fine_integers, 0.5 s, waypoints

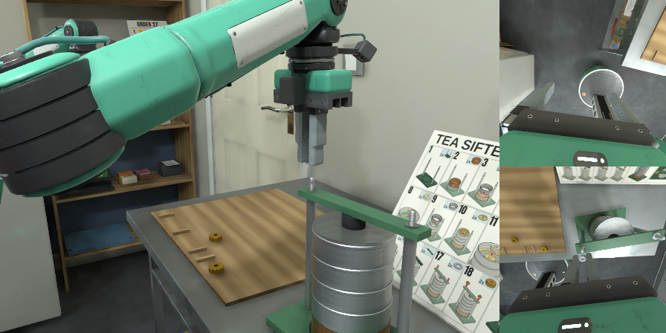R 539 -539 274, 1 0 -100, 8 -100 0, 14. L 389 308 275, 0 0 -100, 0 -100 0, 110. Base. Camera 164 -1005 419, 49 83 -26, 86 -51 -2
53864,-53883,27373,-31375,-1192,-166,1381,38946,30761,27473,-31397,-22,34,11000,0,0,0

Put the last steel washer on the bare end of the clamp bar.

54092,-53775,25841,-31374,-1191,-164,0,38944,30769,27471,-31411,-24,36,11000,0,-9,0
